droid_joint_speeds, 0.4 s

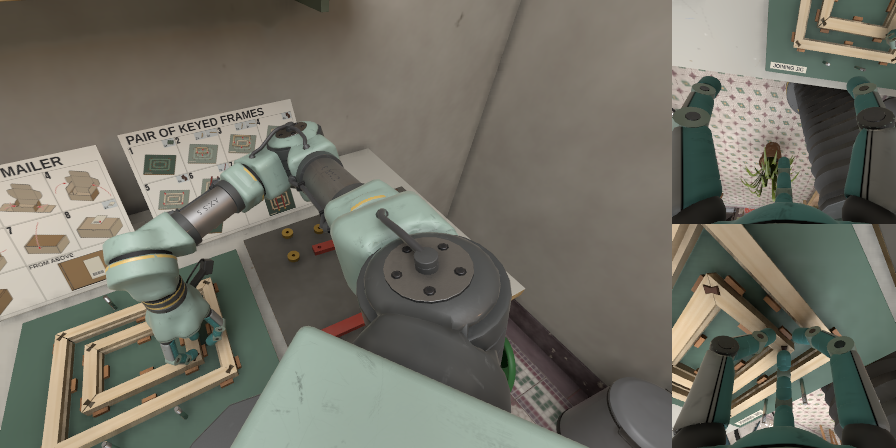R joints 75 48 -93 122 -137 101 65, 398 -209 58, -1 0 -100, -93 36 1, 23, tips 0 -19 147, 17 10 147, -17 10 147. L joints 108 27 -94 108 -108 109 -45, 444 86 279, 0 0 -100, 0 -100 0, 142, tips 0 82 147, 71 -41 147, -71 -41 147. Torso joints 440. Base. Head -65 44. Camera 61 -75 619, 30 -65 -70, -91 -42 0

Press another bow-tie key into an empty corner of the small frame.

[0.02, 0.01, 0.01, 0.01, 0.02, 0.01, -0.01, 0.84, 0.000, 0.000, 0.000, 0.000, 0.000, 0.000, 0.000, 0.000, 0.000, 0.00, 0.00, 0.00, 0.00, 0.00, 0.00, 0.00, 0.00, 0.000, 0.000, 0.000, 0.000, 0.000, 0.000, 0.000, 0.000, 0.000, 0.000, 0.000, 0.000, 0.000, 0.00, 0.00]
